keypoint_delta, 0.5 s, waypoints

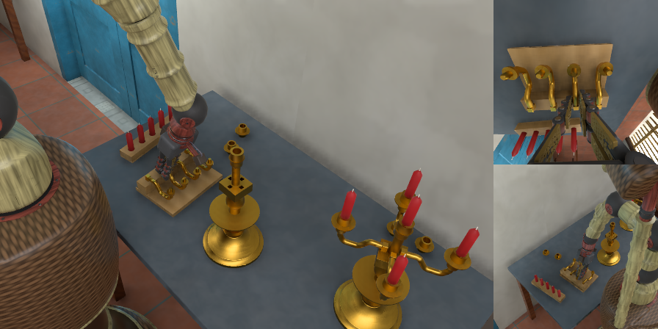R -182 896 898, -29 93 23, -64 -1 -77, 14. Base. Camera 1700, 3 70 72, 100 -4 0

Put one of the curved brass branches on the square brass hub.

R500483500491501489509501511
